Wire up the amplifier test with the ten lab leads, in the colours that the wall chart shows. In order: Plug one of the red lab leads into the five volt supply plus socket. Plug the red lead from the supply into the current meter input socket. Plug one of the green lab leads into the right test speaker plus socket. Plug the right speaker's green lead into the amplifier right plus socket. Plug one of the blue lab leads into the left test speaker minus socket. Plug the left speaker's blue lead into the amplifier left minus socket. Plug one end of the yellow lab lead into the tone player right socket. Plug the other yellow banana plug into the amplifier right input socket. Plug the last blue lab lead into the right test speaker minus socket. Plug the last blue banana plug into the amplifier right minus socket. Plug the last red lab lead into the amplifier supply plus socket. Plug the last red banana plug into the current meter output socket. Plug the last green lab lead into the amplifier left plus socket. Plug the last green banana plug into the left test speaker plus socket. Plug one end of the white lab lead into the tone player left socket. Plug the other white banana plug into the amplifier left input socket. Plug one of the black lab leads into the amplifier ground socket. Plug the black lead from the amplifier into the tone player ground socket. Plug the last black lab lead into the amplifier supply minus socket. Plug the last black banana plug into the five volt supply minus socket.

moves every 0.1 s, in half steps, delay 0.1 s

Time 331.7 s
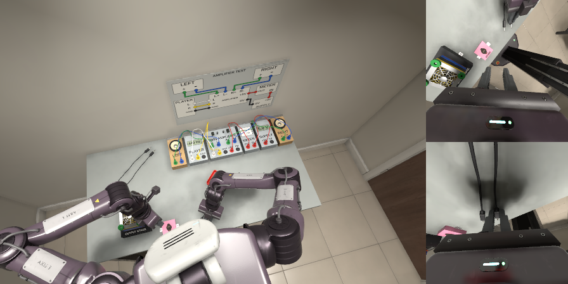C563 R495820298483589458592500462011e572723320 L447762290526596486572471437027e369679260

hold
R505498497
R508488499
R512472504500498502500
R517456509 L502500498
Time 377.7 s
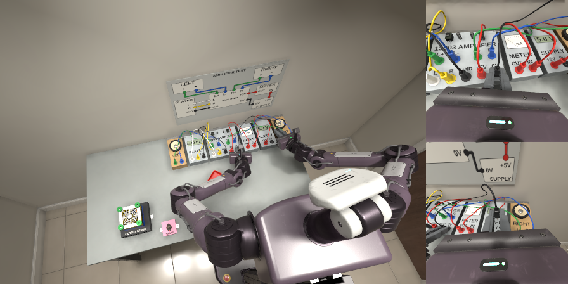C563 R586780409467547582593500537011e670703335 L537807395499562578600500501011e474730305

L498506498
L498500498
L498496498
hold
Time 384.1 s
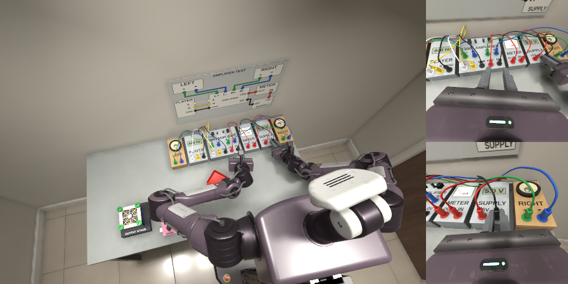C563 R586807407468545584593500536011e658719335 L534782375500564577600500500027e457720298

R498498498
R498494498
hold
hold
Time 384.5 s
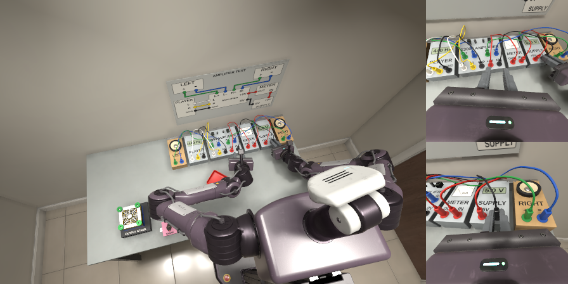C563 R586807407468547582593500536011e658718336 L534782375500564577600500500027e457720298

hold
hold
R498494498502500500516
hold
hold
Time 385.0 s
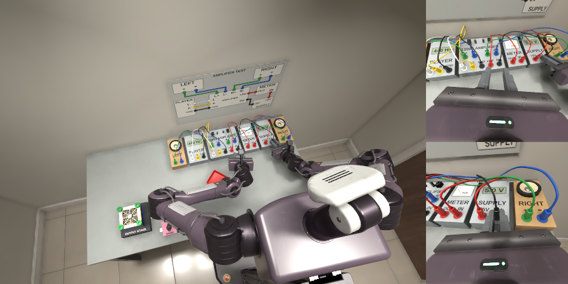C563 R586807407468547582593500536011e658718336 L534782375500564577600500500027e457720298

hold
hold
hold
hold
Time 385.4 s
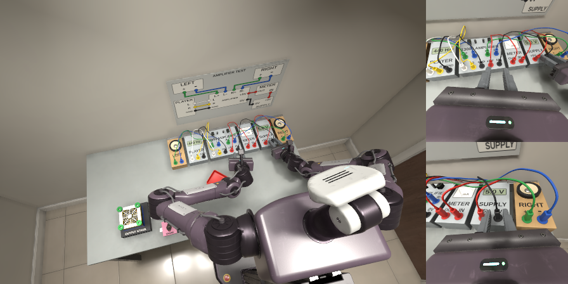C563 R586806407468546583593500536027e658717336 L534782375500564577600500500027e457720298

hold
R503498494
R506494487 L501498496
R510490473 L501496494
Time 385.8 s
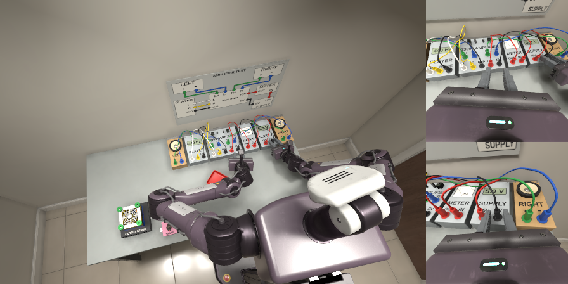C563 R586806407468546583593500536027e659717336 L534782375500564577600500500027e457720298

R514486460 L503494492
R518476446 L506492489
R522464435 L508490487
R521452428 L507486481
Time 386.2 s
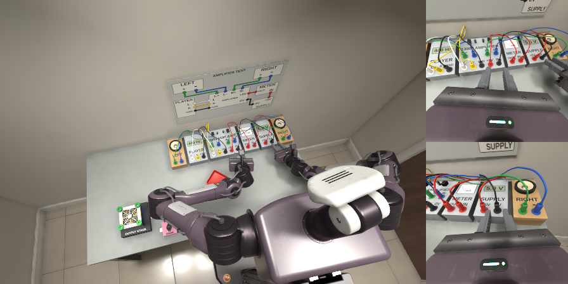C563 R589802399468546583593500536027e664715333 L535781374500564577600500500027e457720299

R517434428 L508484475
R510424437 L506484471
R503424450 L507486469
R500434462e524472489 L504488472
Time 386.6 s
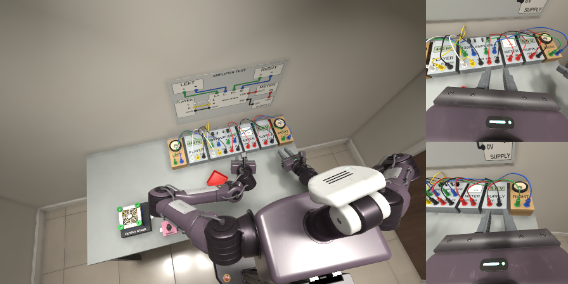C563 R593791385468547583593500536027e674709327 L536778370500564577600500500027e456718300

R501450468500500500500 L502490476
R502466474 L501494482
R503480480 L500496490
R500490488 L499498492
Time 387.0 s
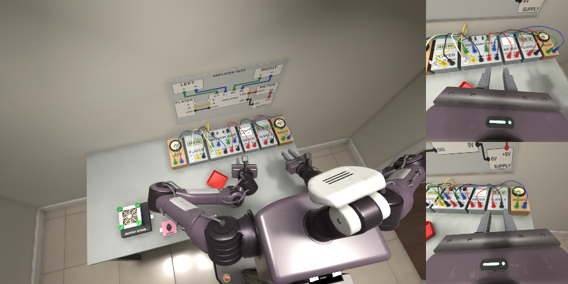C563 R593778377468547582593500536027e678704324 L537776365500564577600500500027e457715303

R499496494
hold
hold
hold
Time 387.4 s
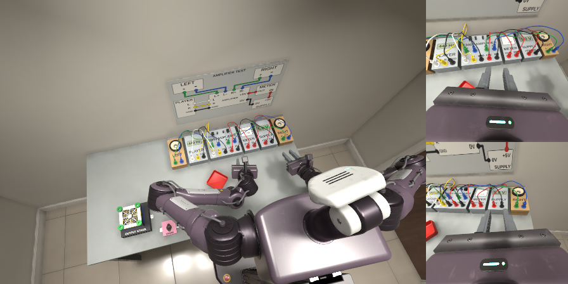C563 R593777375468547582593500536027e679704324 L537776364500564577600500500027e457715304

hold
hold
hold
hold
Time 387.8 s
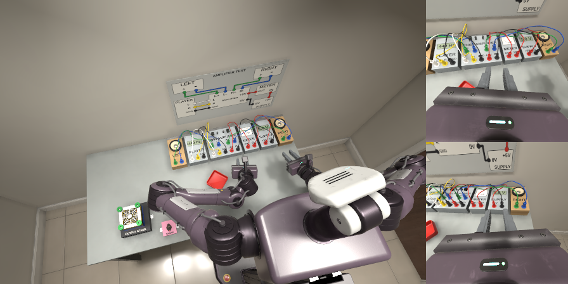C563 R593777375468547583593500536027e679704324 L537776364500564577600500500027e457715304

hold
hold
hold
hold
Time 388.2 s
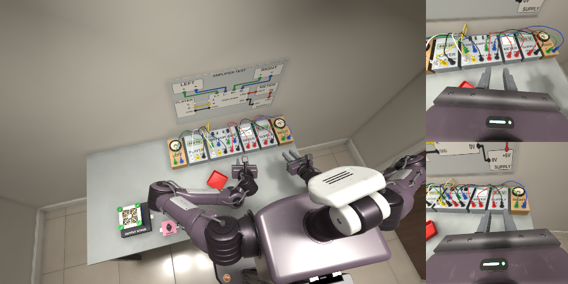C563 R593777375468547583593500536027e679704324 L537776364500564577600500500027e457715304

done
